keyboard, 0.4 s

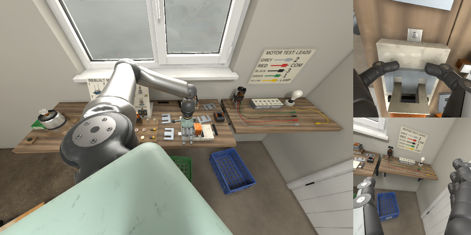R 581 214 -124, 16 13 98, 92 -38 -10, 126, tips 0 -75 145, 23 74 147, 0 74 147, -23 74 147. L 62 650 469, 0 100 0, -5 0 100, 39, tips 0 29 128, 23 -102 130, 0 -27 131, -23 -101 131. Base. Head 50 47. Camera 680, 0 74 68, 100 0 0

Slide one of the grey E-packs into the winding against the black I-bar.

R> d1 L> d22 f2 ring 0 -1 -1
